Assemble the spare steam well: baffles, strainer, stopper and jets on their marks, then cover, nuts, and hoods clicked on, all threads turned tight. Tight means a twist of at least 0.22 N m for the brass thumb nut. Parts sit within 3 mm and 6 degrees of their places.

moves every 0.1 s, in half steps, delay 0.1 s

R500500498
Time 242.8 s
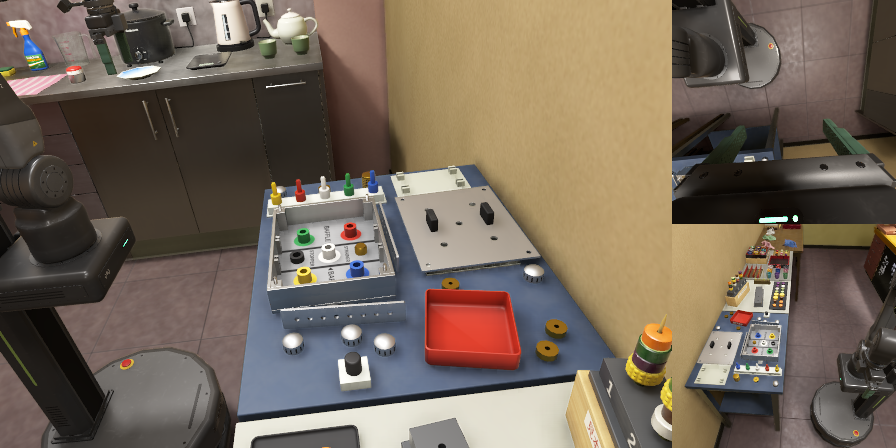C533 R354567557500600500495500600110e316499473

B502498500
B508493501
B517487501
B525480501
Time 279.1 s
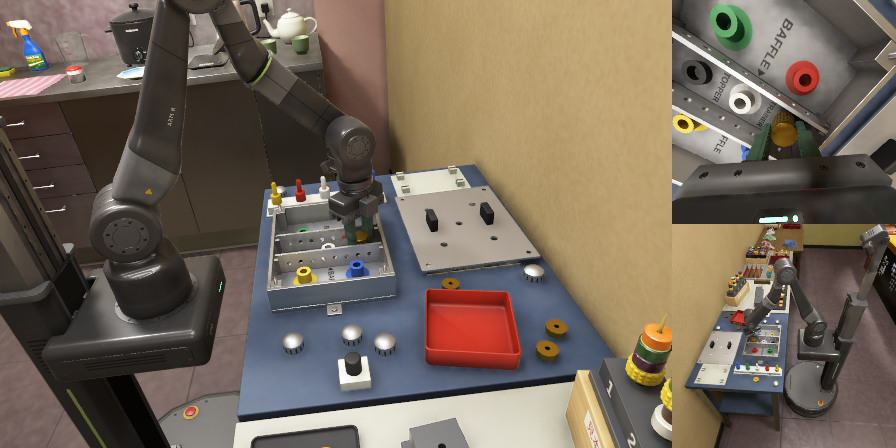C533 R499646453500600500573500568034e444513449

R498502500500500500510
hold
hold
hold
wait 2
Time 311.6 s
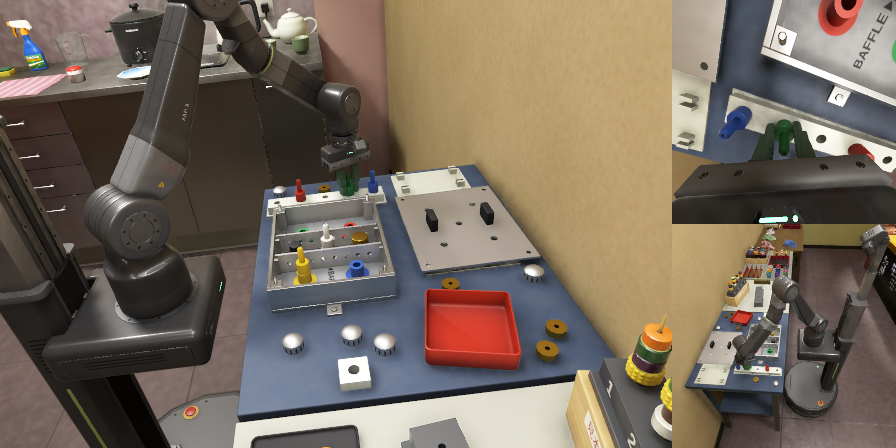C533 R494646510500600500413500451024e439521477

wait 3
R498478498
R498454498
R495424493
R488408484
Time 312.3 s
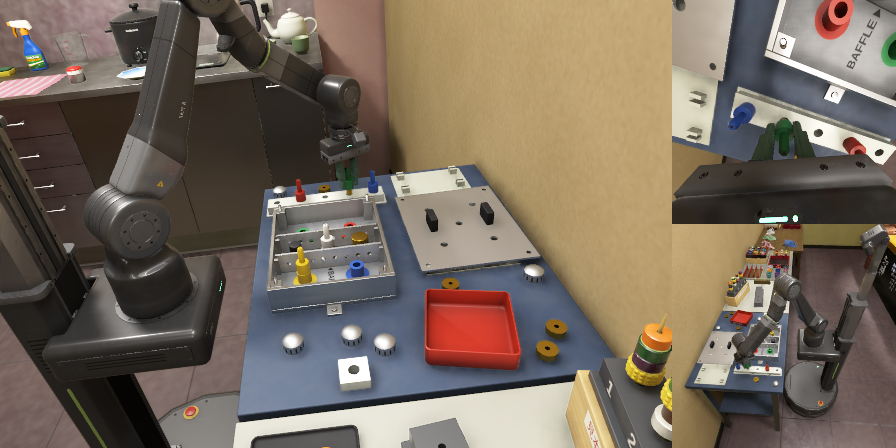C533 R494640510500600500413500451024e437519475

R472416458
R456442429
R444470411
R439488406
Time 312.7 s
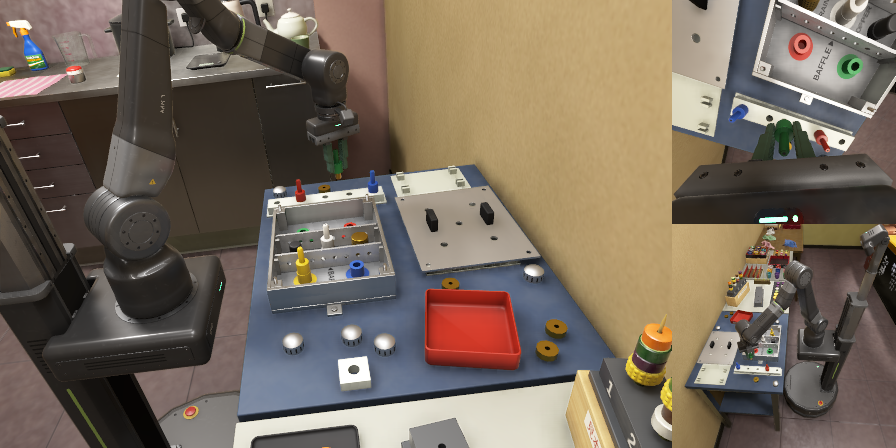C533 R487625499500600500413500451024e426509463

R439496404
R439500404
R441510407
R445520415
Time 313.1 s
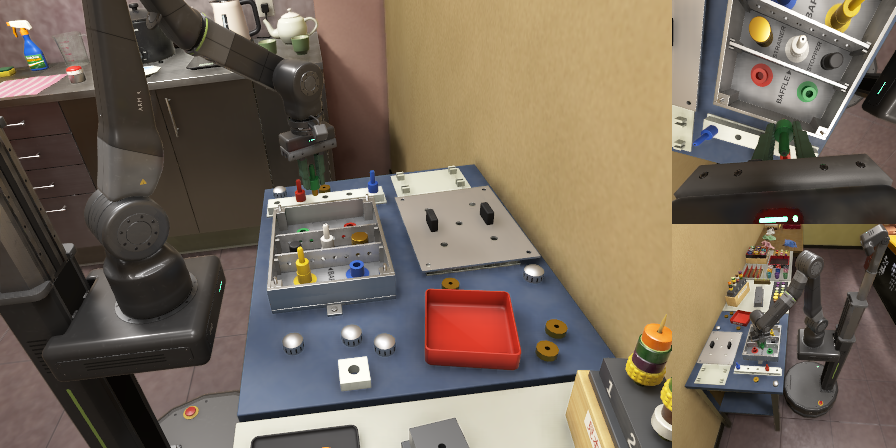C533 R474624479500600500413500451024e415503449

R462530442
R480534469
R493526489
hold
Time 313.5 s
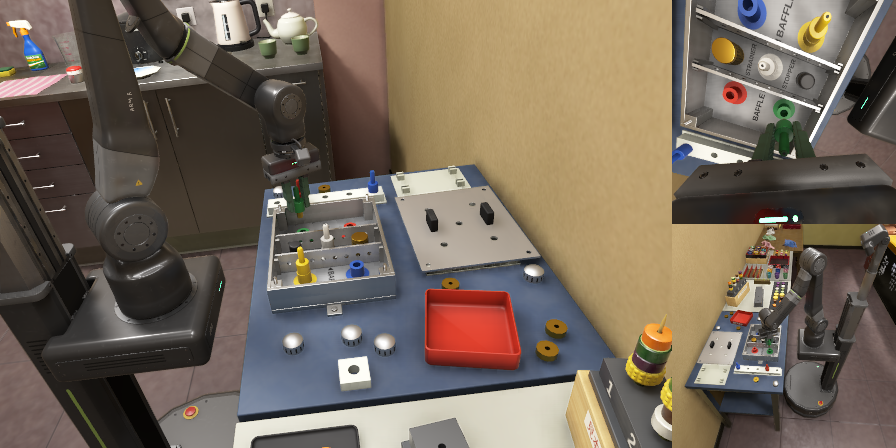C533 R467631468500600500413500451024e412501445

R500502500
hold
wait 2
R498500498
R498502498
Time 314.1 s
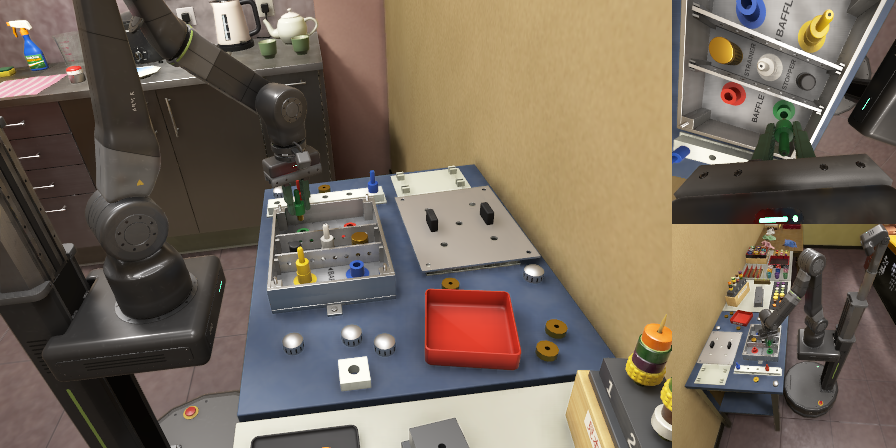C533 R467632468500600500413500451024e413502446

R500514500
R500528500
R500536500
R500536498
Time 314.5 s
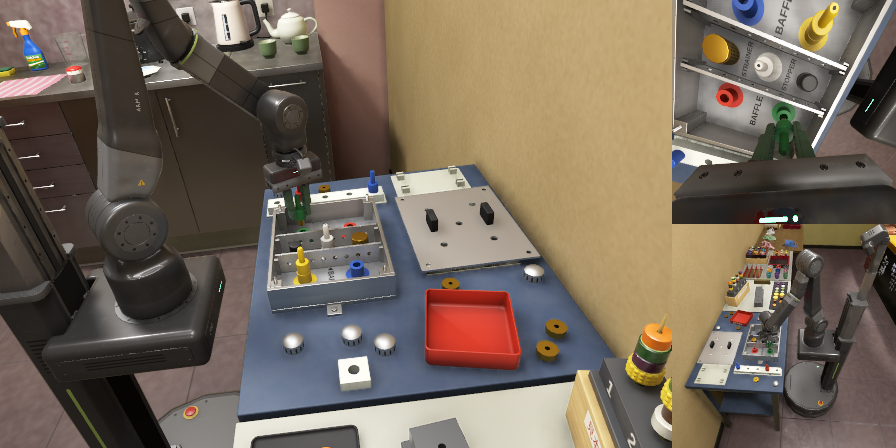C533 R467636468500600500413500451024e415502448

R498532498
R498526498
R498522498
R500520500
